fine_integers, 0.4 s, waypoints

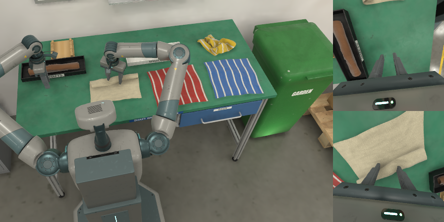R 566 -104 894, 16 1 -99, 50 86 9, 60. L 526 243 980, 0 0 -100, -100 0 0, 32. Base. Camera -653 -50 2195, 58 -18 -80, -23 -97 5
56557,-10400,89396,7921,28861,795,6031,52638,24276,98010,22229,-22193,76,3216,0,0,0

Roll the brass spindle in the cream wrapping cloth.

55838,-10470,88808,7910,28963,570,6012,52682,24266,97985,22227,-22193,69,3216,-1,1,-1
